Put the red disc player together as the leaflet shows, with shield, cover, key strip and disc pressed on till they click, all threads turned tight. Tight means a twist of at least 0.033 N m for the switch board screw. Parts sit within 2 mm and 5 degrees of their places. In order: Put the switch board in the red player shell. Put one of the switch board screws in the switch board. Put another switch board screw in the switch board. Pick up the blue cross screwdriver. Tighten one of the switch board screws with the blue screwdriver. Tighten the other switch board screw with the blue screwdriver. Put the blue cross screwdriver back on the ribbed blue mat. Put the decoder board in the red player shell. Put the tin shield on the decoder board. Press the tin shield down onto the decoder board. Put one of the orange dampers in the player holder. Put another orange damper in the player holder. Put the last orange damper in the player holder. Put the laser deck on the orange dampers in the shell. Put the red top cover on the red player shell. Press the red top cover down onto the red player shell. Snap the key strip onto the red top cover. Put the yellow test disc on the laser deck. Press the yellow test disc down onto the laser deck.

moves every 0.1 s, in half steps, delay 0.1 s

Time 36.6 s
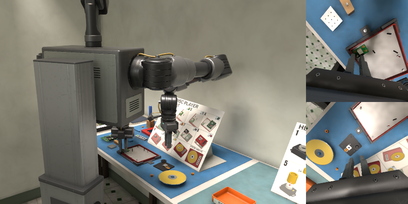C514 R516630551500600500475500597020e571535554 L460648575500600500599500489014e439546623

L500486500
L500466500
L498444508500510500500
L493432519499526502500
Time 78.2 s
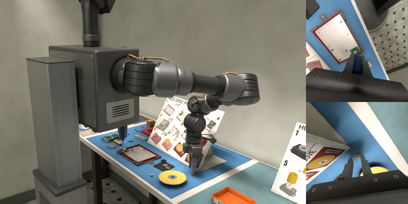C514 R543646526500600500515500401024e580546488 L459628577500600500404500528019e459533631

L497504501500632500500
L498502499499622502500
L500498500501582503500
L498492499
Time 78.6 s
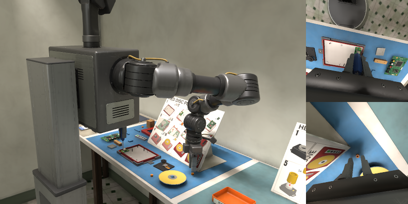C514 R543646526500600500515500401024e580546488 L459628577500600500450500587019e458535632

L498490499500498500500
L498492499500476500500
L500498500500438500500e504490500
L500500500500402500500
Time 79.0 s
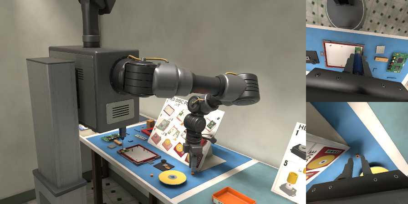C514 R543646526500600500515500401024e580546488 L459627577500600500443500582019e458534632

L502500501500380500500e506486497
L500500500500376500500
L501500498500376500500e508484493
L501498498501374498500
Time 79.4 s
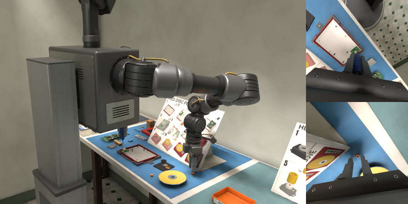C514 R543646526500600500515500401024e580546488 L459627577500600500402500517019e459531631

L500498500501374498500
L498500499500374500500e505490496
L500500500498374499500
L500500500500376500500e506482494
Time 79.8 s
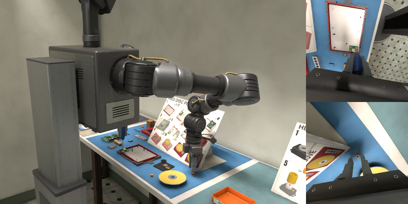C514 R543646526499600500515500401024e579546488 L459627576500600500429500429019e460528630

L500500500500374500500
L500500500500374500500
L500498500500374500500
L500500500500374500500e506488494
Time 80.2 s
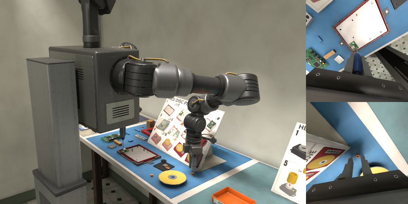C514 R543646526500600500515500401024e580546488 L459627577500600500506500400019e461526629

L500500500500374500500
L499500502500374500500
L500500500500372500500e506486494
L500498500500374500500
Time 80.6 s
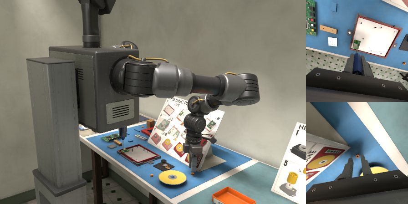C514 R543646526500600500515500401024e580546488 L459627577500600500580500439019e462524628

L500498500500374500500
L500500500500374500500e507486492
L500502500500376500500
L500504500500382500500
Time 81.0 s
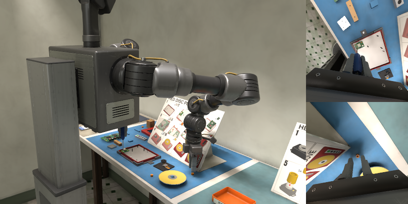C514 R543646526500600500515500401024e580546488 L459627577500600500598500520019e464521626

L500506500500422500500
L499510502500464500500
L497508501e497514505
Le498510503
